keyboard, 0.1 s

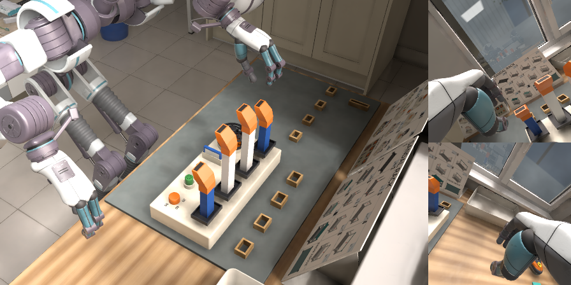R -280 842 664, 0 100 0, 67 0 -75, 45, tips 22 26 153, 30 90 155, 6 91 155. L 141 763 1097, 27 95 -18, -79 33 52, 37, tips 22 -29 153, 34 -87 154, 9 -87 154. Base. Camera 1077, 1 68 73, 100 -1 0

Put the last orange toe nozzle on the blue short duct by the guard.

L> d5 r4 w23 i1 j1
